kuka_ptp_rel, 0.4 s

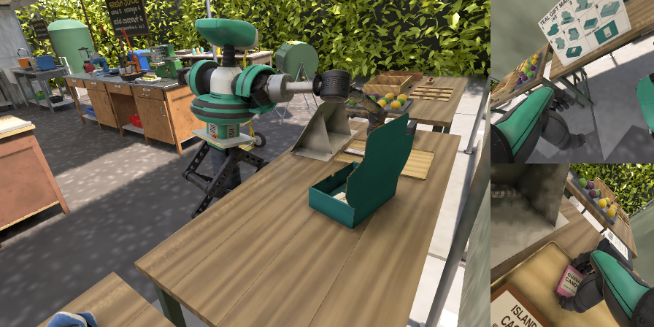R joints -46 105 25 86 130 -28 -43, 517 -457 21, -1 0 -100, 91 42 -1, 61, tips 15 11 124, 21 86 125, 4 86 125, -13 86 122, -27 83 109. L joints 29 87 -22 126 104 -57 -28, 408 241 143, -1 0 -100, -50 86 0, 62, tips 15 -9 124, 21 -85 125, 4 -85 125, -13 -86 122, -27 -88 109. Torso joints 215. Base. Camera -696 -1080 618, 52 72 -46, 78 -63 -9

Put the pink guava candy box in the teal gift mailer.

R: PTP_REL {A1 16.80, A2 -6.15, A3 -6.57, A4 4.17, A5 -12.27, A6 -8.67, A7 9.12}
R: GRIP(45.6)
L: PTP_REL {A1 -0.04, A2 0.23, A3 0.01, A4 0.15, A5 0.10, A6 0.18, A7 0.03}
L: GRIP(62.0)
